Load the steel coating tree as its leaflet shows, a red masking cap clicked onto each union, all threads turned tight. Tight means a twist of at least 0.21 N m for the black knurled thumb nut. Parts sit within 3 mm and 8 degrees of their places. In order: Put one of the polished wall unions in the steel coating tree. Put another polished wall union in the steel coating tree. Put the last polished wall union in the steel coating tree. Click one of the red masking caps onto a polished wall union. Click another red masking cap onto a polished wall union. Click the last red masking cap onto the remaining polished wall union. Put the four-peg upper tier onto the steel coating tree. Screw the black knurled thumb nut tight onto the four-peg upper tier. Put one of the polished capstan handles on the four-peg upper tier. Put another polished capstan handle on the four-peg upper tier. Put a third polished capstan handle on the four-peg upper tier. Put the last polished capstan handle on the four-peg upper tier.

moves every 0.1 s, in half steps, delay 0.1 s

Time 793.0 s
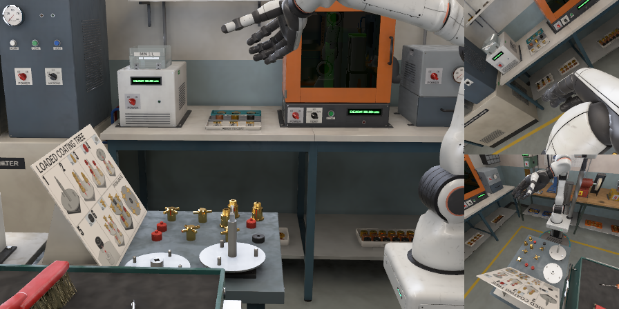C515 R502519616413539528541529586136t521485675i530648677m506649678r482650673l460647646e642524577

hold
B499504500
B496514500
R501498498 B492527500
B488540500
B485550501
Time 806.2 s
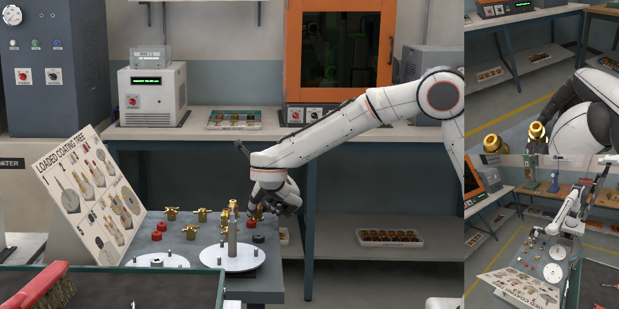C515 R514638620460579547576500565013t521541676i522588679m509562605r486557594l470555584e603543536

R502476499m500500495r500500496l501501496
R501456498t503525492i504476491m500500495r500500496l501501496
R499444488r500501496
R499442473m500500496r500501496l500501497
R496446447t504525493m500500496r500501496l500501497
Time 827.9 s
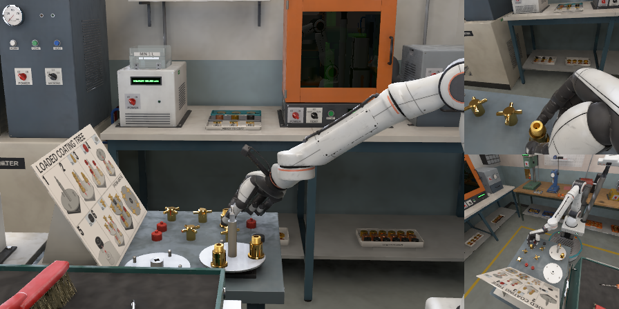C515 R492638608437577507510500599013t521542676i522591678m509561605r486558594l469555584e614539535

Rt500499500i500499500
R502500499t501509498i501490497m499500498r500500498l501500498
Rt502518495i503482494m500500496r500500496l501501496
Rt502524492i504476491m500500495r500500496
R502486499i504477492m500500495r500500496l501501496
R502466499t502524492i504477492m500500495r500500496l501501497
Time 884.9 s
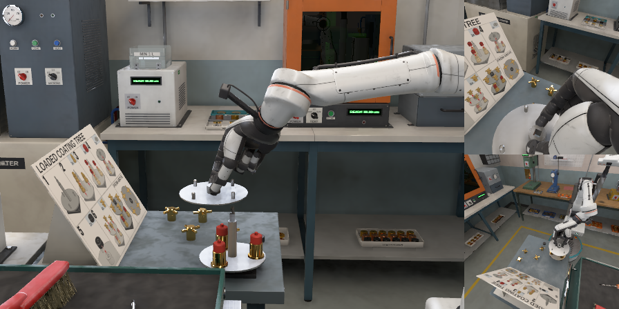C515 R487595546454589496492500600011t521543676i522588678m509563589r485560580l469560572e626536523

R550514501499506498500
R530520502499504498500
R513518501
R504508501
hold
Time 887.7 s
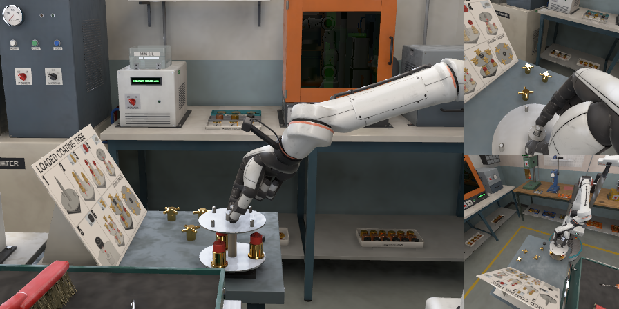C515 R496611546454589495488500599014t522541677i522590678m509563589r486559580l469560572e634535523

R509484502t500494500i500505500m500499503r500500502l500499502
R516474504t500492500i500511499r500497504l500500504
R524472512i500509500m500499510r500498508l500499505
R530476525t499496500r500499506l501497508
R539488545t499499500m499500509r500500504
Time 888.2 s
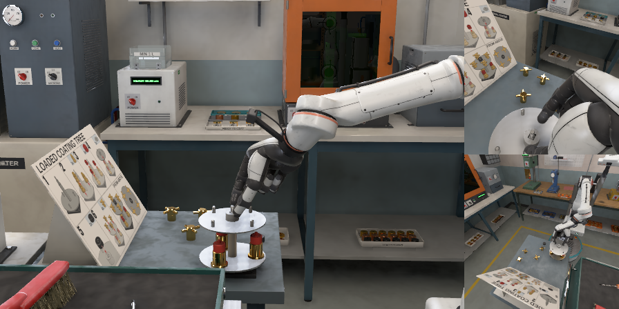C515 R499606547454589495488500599026t522533677i522600678m509562594r486557584l468559576e638535523

R548498564m499500507r500500503l501499503
R553510575500502500500m500499504r500500503l501500502
R555518580m500500503r500500503l501500502
R553526581r500500503
R553530579r500500503l500499501
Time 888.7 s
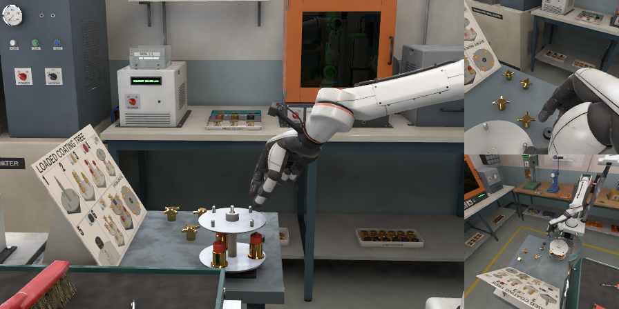C515 R511607564454589494489500599027t521532677i522601678m509561604r486557591l470556583e650535522

R549536572501504498500
R541544559
R525550539502504499500
R515554523
R506552509
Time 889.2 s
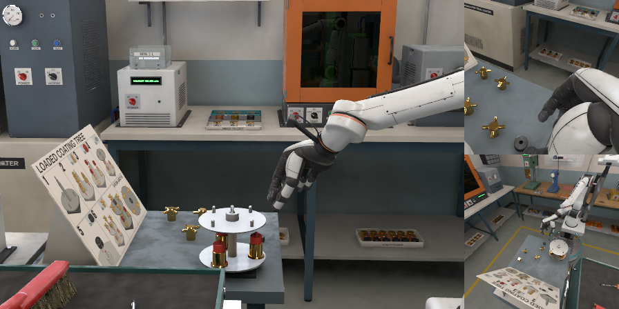C515 R522618581454589495490501599028t521532677i522601678m509561605r486557594l469555584e653536519

R502546501
R502526499
hold
hold
R500498500
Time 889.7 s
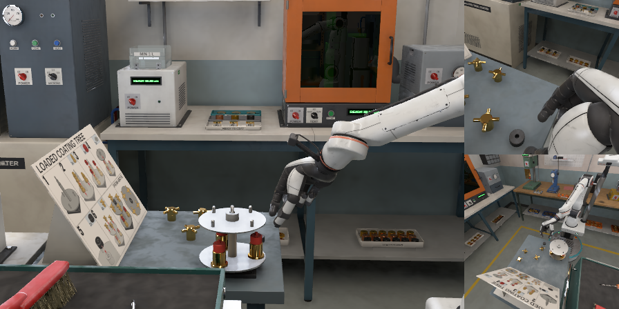C515 R523627582454589496491500600028t521532677i522601678m509561605r486557594l469555584e650536519

hold
hold
R498500501
hold
hold
hold
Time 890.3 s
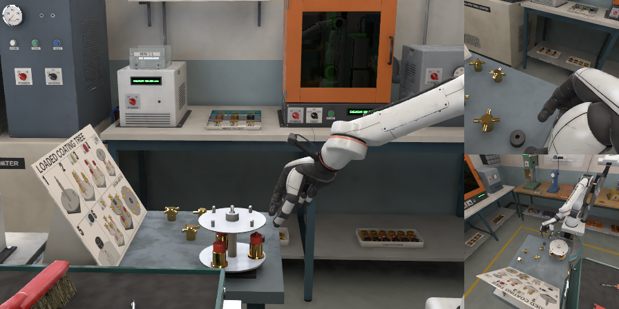C515 R523627582455589496491500600028t521532677i522601678m509561605r486557594l469555584e650536520

R490508501
R480518503
R472530503
R468538503
R469540502
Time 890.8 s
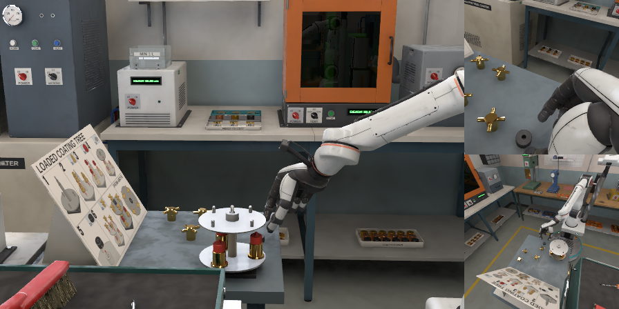C515 R518632583455589496491500600028t521532677i522601678m509561605r486557594l469555584e644535522

R477538500
R485530498
R489520499
R496510499
hold
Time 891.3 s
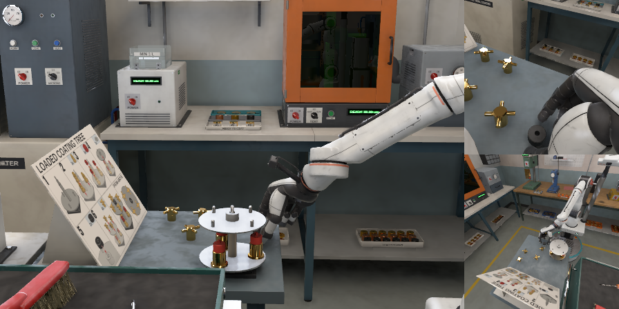C515 R512640583455589496491500600027t521532677i522601678m509561605r486557594l469555584e635535525

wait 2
Rt500504500i500494500
hold
Rt500504500i500494500
Rt499504500i499494500
Rt499504500i499494500
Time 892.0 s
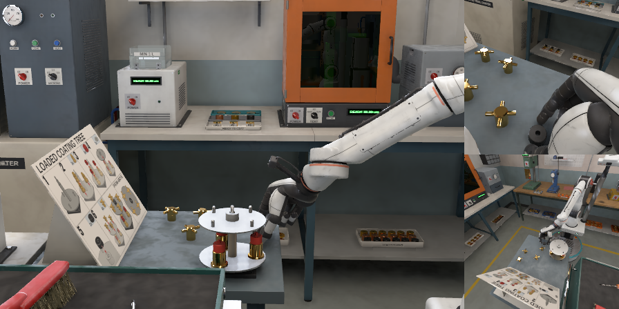C515 R512640583454589496491500600022t522536677i522596678m509561605r486557594l469555584e634535525

Rt499504500i500494500
Rt500504500i501493500
Rt499505500i500495499
Rt500501500
Rt500508498i501490497m500500498r500500498l501501499
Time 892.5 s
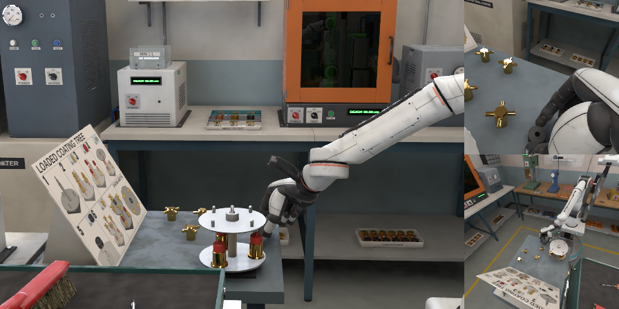C515 R512640583454589496491500600014t522540677i522590679m509561605r486557594l469555584e634535525

Rt501515496i503483495m500499495r500500496l501501496
Rt501520495i503480494r500500496
R501490502t501520494m500500495r500500496l501501496
R501468502i503481494m500500495r500500496l501501497
R501440502500494500500t502520494r500500496l501501497
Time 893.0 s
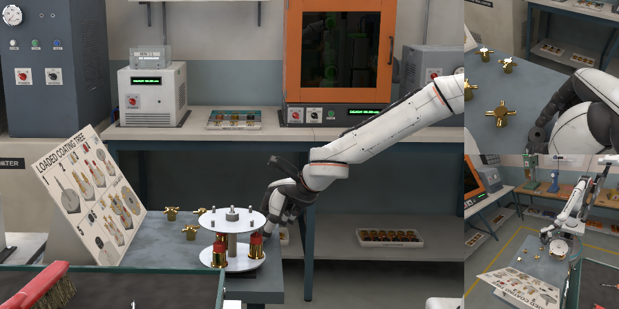C515 R512640583455589496491500600012t522540677i522587678m509561600r486557589l470556580e635535525

R500416500500482500500t502518496i503482495m500500496r500501496l500501497
R498404494500472500500t502519495i503481494m500500496r500501496l500501497
R492404486500466500500m500500496r500501496l500501497
R484410471500464500500t502520495m500500496r499501496l500501497
R475420455500464500500m500501497r499501497l500501497
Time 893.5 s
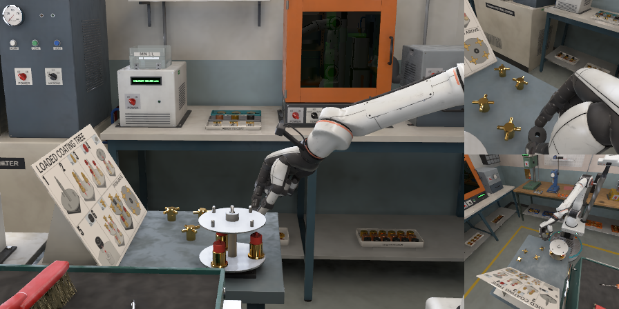C515 R512619581456589488473500596012t521541677i523588679m509561593r486558583l470558575e645535521

R469434438498464501500
R463448425498462501500m500502498r500502499
R459460418498462501500
R458466414498464501500
R460472422499468502500
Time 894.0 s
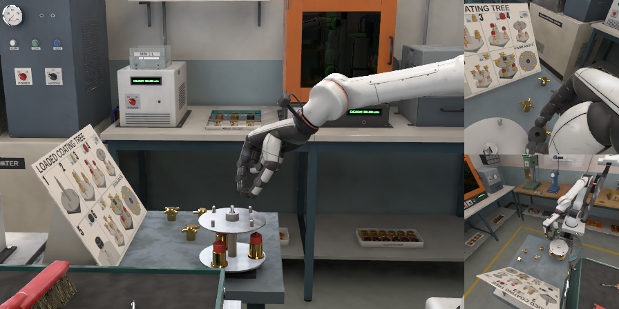C515 R503602563463589475443500582013t521541677i523588679m509564589r486560580l469559572e646535521

R467478432499474502500
R477494452496484501500
R488512472496492501500
R494516487
R498510494
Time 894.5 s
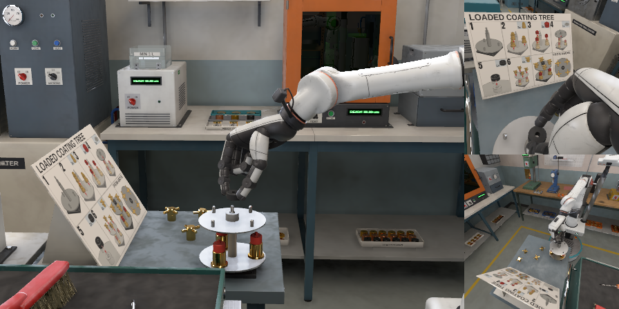C515 R496599548469589468428500569013t521541677i523588679m509564589r486560580l469559572e642535523

R502502499t504520495i502481494r499501499
hold
hold
hold
R501506502
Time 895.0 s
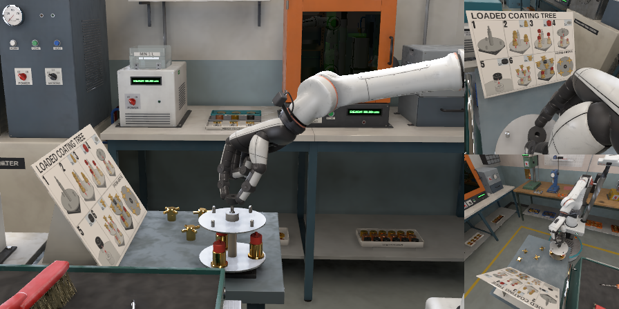C515 R495600547468589467428500569013t523541677i523588679m509564589r485561579l469559572e642535523

R499512502
R499514502
R500514500
R502516499t501520494
R502514499500504500500
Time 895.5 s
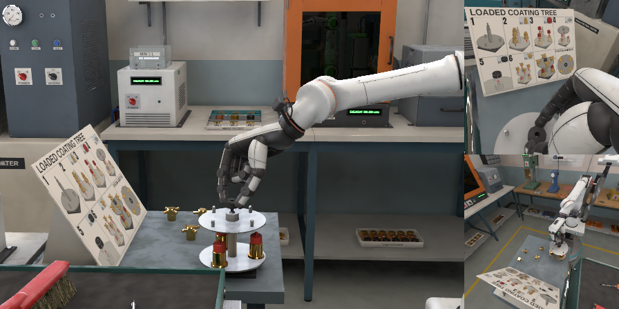C515 R495604547468589467428500569013t523541677i523588679m509564589r485561579l469559572e641535523

R504508499500516500500
R506502498500528500500
R505502496500536500500
R505502496502538499500
R504502499502526499500
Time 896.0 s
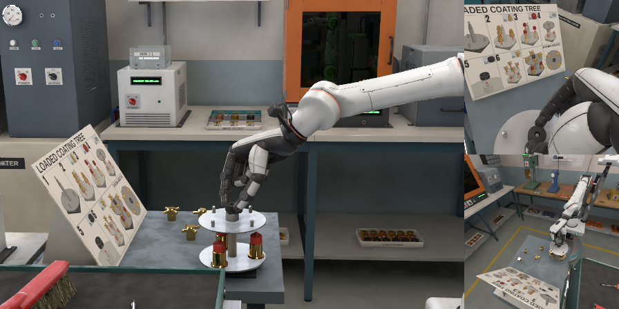C515 R495605547463589473441500581013t523541676i523588679m509564589r485561579l469559572e643535523

hold
R502502501499502498500
hold
Rt501516496i502483495
R502504499t501507498i501493498
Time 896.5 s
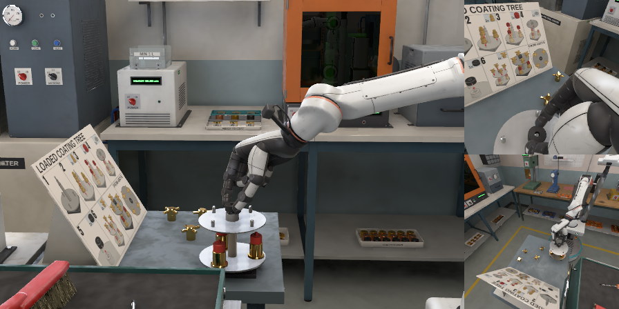C515 R495605547460589478451500587013t523541677i523588679m509564589r485561579l469559572e643535523

R502508499t500499500i500501500
R499510504i500501500
R496508509t500498500i500501500
R495502514t500498500i500502500
R492500515t500498500i500505500m500500501r500500501l500500501
R478500510t499494499i499511499m500500503r501496504l500499502
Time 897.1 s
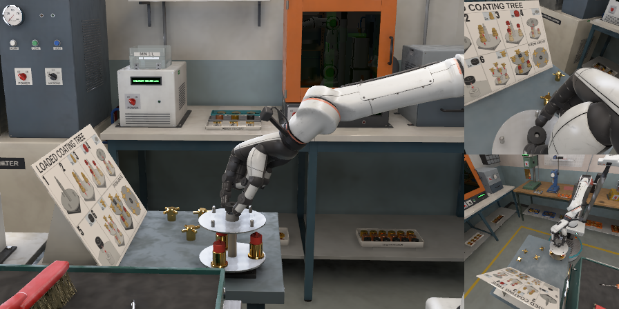C515 R495607548460589477451500587021t523535677i523590679m509564589r485561579l469559572e641535523

R462500506t498496499i499509499m500498510r500497509l501497508
R459500517t499500499m500499508r500498507l501498505
R466498534t499503499i499501500m500500509l501498507
R488498549t499506499m500500503r500500503l501499506
R515498554t497511499m500500503r500500503
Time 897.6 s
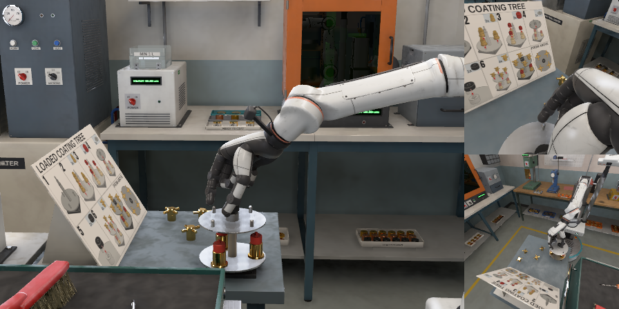C515 R486607552461589477451500587039t524521677i522601678m509562599r486557588l469556579e632535525

R543500542t492512499i500499500m499500503r500500503
R561502517t488505499r500500503
R552502484t488498500m500500503r500500503
R530500459t494494501
R506500453t501496501m500500502
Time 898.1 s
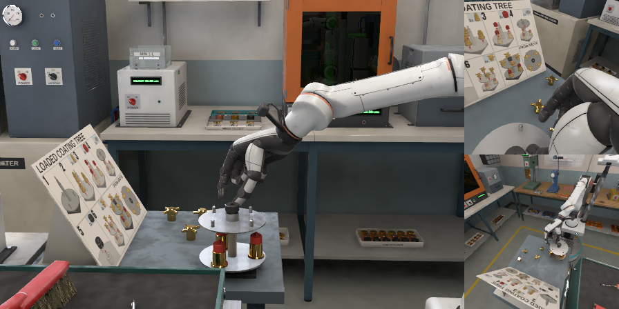C515 R495607558460589477451500587024t518536675i521601678m509562604r486557593l470556584e640535523

R486498458t505495502
R469500469t508496502
R455500485t510499501
R454500513t509504500
R463498533t506507499
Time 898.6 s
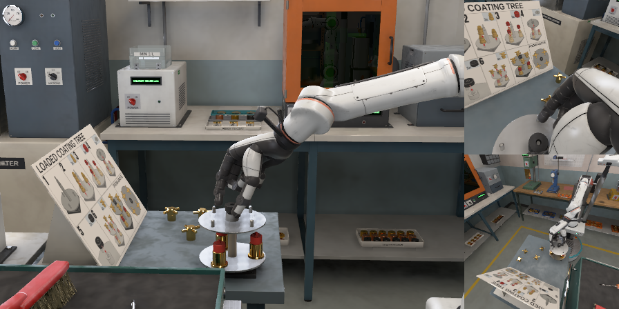C515 R491607549460589478451500587035t519525677i521601678m509562605r486557594l470556584e637535524

R488498547t502507499
R517498554t497509499
R543500538t493507499
R558502515t490502500
R550502484t489496500
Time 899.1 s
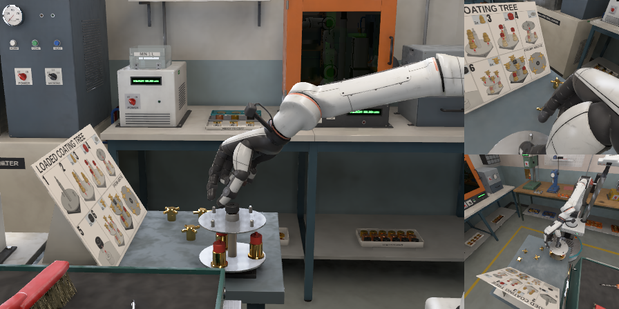C515 R489607559460589477451500587021t530538676i521600678m509562605r486557594l470556584e634535525

R531500461t491492501
R507498450t496490501
R487500454t500489502
R468502467t505490502
R455502485t508495502
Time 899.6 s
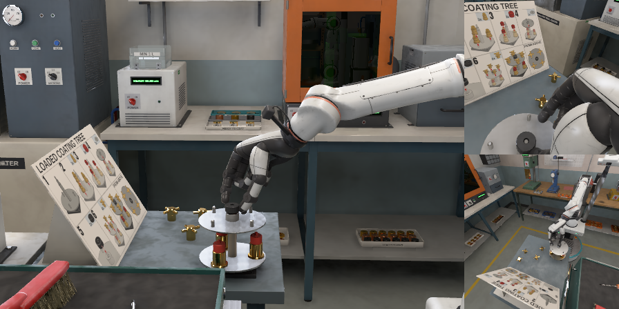C515 R495607552460589478451499587028t512531676i521600678m509562605r486557594l470556584e641535523

R456500512t508501501
R463498533t506505500
R488498547t503508499
R515498554t499511499
R542498540t494510499
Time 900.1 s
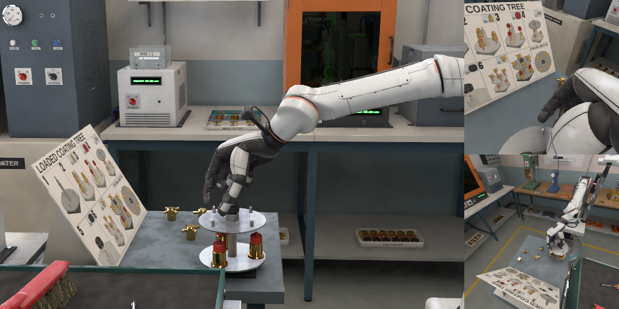C515 R486607554461589477451500587035t528524678i521600678m509562605r486557594l470556584e632535525

R558502515t491505499
R552502484t489498500
R533502460t491492500
R507498450t496491501
R485498454t500489501
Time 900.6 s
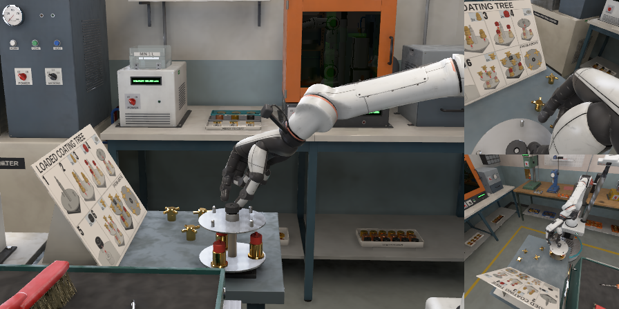C515 R496607556460589478451500587020t517540675i521600678m509562605r486557594l470556584e641535523

R468500467t505491502
R455502485t508496501
R456500512t508501501
R463500533t506505500
R488498547t503508500
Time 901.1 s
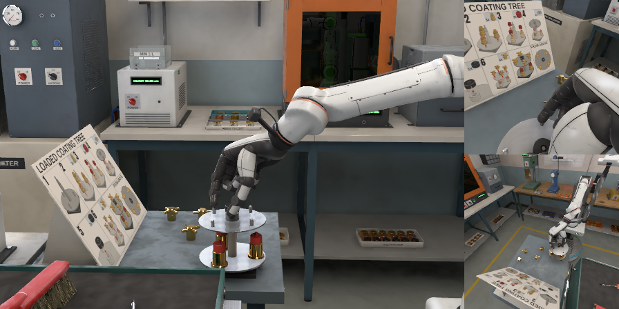C515 R488607550461589478451500587036t521523677i522599678m509562605r486557594l470556584e635535524

R517498554t499511499
R542498540t494510499
R558502515t490505499
R552502484t489499500
R533500460t491493501
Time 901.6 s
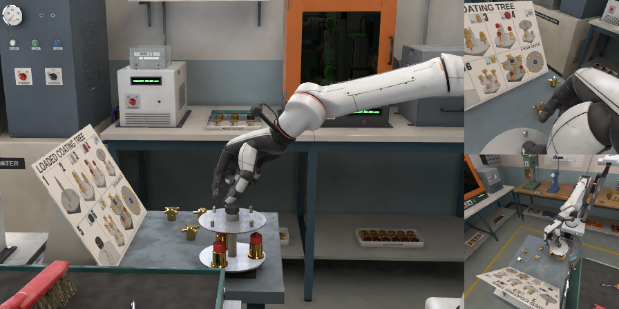C515 R492607560460589477451500587019t527540675i521600678m509562605r486557594l470556584e637535524

R505498451t496492501
R487500454t500490502
R489502461t505490502
R498502471t509495501
R506498484t506500500
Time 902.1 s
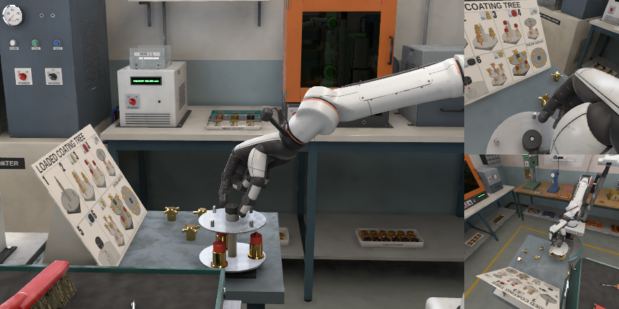C515 R495608549460589478451500587030t516529677i521600678m509562605r486557594l470556584e641535523

Rt503504500
Rt501505500
hold
hold
R496500509
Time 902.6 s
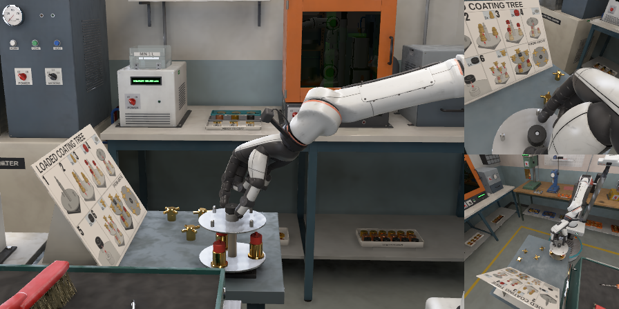C515 R495607547460589478451500587027t522532677i521600678m509562605r486557594l470556584e642535523

R490498517
R477498515
R462498506
R459500515t501506499
R464500535t501509499
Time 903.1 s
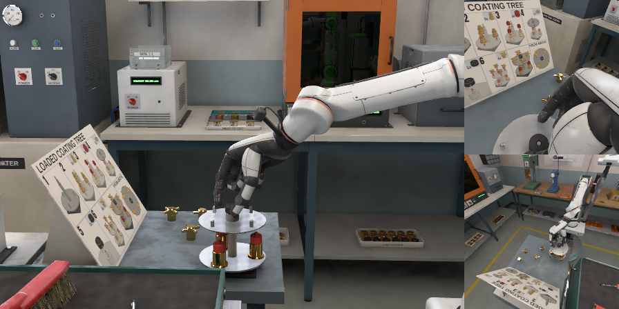C515 R491607549461589477451500587034t521526678i521600678m509562605r486557594l470556584e637535524

R486498549t500511498
R515498556t496513498
R543498538t494507498
R557500511t494502500
R547498481t497499500
